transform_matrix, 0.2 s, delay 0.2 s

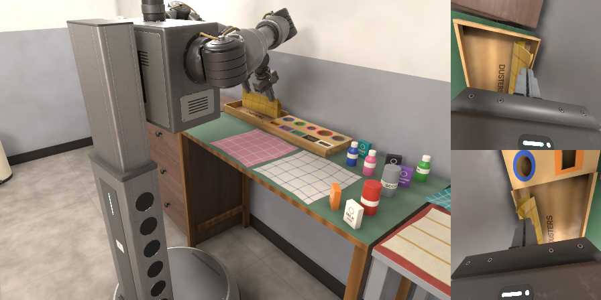R 651 34 108, 43 -6 -90, -89 13 -43, 2. L 677 202 109, 43 -6 -90, 89 -13 44, 2. Base. Camera -485 -829 547, 62 64 -44, 71 -70 -2
right matrix: -0.150 -0.890 0.430 0.651 -0.989 0.135 -0.065 0.034 0.000 -0.435 -0.901 0.108; gripper: 0.002
left matrix: 0.147 0.890 0.432 0.677 0.989 -0.133 -0.064 0.202 0.001 0.436 -0.900 0.109; gripper: 0.002
base: 0.000 0.000 0.000

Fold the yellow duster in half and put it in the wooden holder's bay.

right matrix: -0.148 -0.904 0.402 0.631 -0.989 0.134 -0.063 0.036 0.003 -0.407 -0.913 0.086; gripper: 0.000
left matrix: 0.148 0.903 0.403 0.657 0.989 -0.137 -0.056 0.205 0.004 0.407 -0.914 0.087; gripper: 0.003
base: 0.000 0.000 -0.001
